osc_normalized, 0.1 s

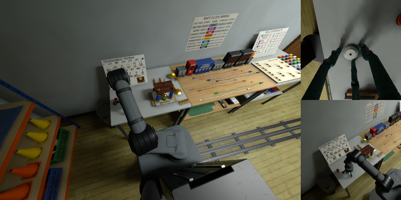R 492 209 778, 0 0 -100, 74 68 1, 65. Base. Head -17 56. Camera 8 148 1614, 53 -16 -83, -29 -96 0

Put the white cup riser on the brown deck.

[0.000, 0.000, 0.000, 0.000, 0.000, 0.000, 0.28, 0.000, 0.000, 0.000, 0.000, 0.000]
